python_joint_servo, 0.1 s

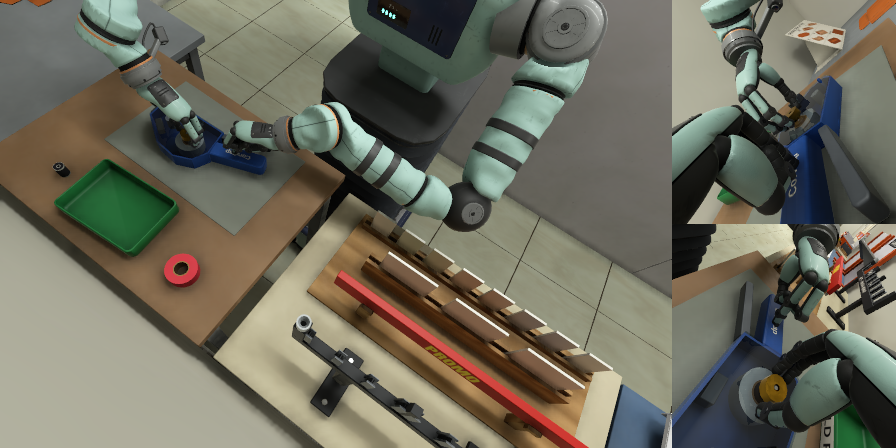R joints 62 76 -64 101 135 -65 -43, 462 -244 900, 0 -1 -100, 7 100 -1, 30, tips 14 18 104, 20 61 105, 6 61 105. L joints 51 18 -58 106 35 -57 45, 426 -149 890, 23 -37 -90, -48 76 -43, 0, tips 18 -37 67, 14 -43 105, 5 -37 62. Torso joints 236. Base. Camera 719 195 1483, -43 -15 -89, -57 81 14
right.servo_j([1.086, 1.327, -1.110, 1.758, 2.355, -1.140, -0.744])
right.gripper.move(0.030)
right.move_thumb(0.014, 0.018, 0.104)
right.move_index(0.020, 0.061, 0.105)
right.move_middle(0.006, 0.061, 0.105)
left.servo_j([0.891, 0.309, -1.016, 1.845, 0.619, -0.993, 0.788])
left.gripper.move(0.000)
left.move_thumb(0.018, -0.037, 0.067)
left.move_index(0.014, -0.043, 0.105)
left.move_middle(0.005, -0.037, 0.062)
torso.move(0.236)
base.move(0.000, 0.000, 0.000)

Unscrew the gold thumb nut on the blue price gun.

right.servo_j([1.080, 1.421, -1.162, 1.913, 2.052, -0.835, -0.344])
right.gripper.move(0.033)
right.move_thumb(0.014, 0.017, 0.104)
right.move_middle(0.006, 0.062, 0.105)
left.servo_j([0.889, 0.302, -1.027, 1.816, 0.613, -0.981, 0.779])
left.move_thumb(0.018, -0.037, 0.068)
left.move_index(0.014, -0.044, 0.105)
left.move_middle(0.005, -0.036, 0.063)
